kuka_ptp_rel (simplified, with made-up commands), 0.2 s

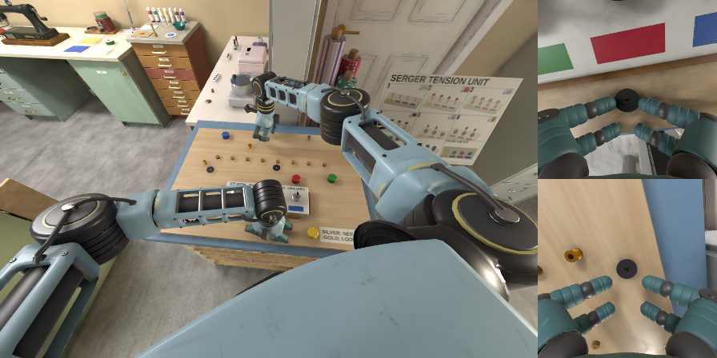R joints 82 22 -99 35 95 -77 65, 629 -277 34, 0 0 -100, 62 -79 0, 31, tips 19 -24 109, 19 24 110, -19 24 109, -19 -23 109. L joints 73 -5 -102 99 -109 83 -26, 273 -110 7, 1 0 -100, -67 -74 -1, 23, tips 19 19 109, 19 -20 109, -19 -16 109, -19 16 109. Torso joints 724. Base. Head -27 56. Camera 118 -33 562, 50 -25 -83, -45 -89 0

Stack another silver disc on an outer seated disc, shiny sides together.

R: PTP_REL {A1 0.02, A2 0.07, A3 -0.01, A4 0.13, A5 -0.01, A6 0.00, A7 0.05}
R: GRIP(31.1)
L: PTP_REL {A1 0.38, A2 0.11, A3 0.45, A4 0.38, A5 0.39, A6 0.41, A7 0.07}
L: GRIP(15.3)
L: SET_thumb({thumb_x 0.0, thumb_y -1.9, thumb_z -0.6})
L: SET_index({index_x 0.0, index_y 3.3, index_z -1.6})
L: SET_middle({middle_x 0.0, middle_y 0.9, middle_z -2.1})
L: SET_ring({ring_x 0.0, ring_y 0.5, ring_z -1.5})
